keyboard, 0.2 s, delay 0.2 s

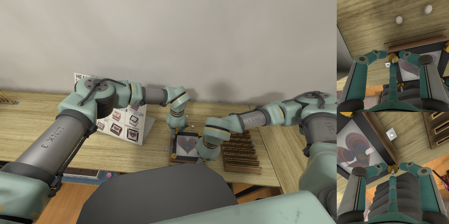R 152 598 235, -1 100 0, 40 1 -92, 34, tips 0 -25 146, 22 13 146, -22 12 147. L 36 600 375, -1 100 -1, 98 1 20, 34, tips 0 25 147, 21 -12 146, -22 -12 147. Base. Camera 668, 0 77 64, 100 0 0

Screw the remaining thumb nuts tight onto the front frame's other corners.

R> q25 x1 L> q25
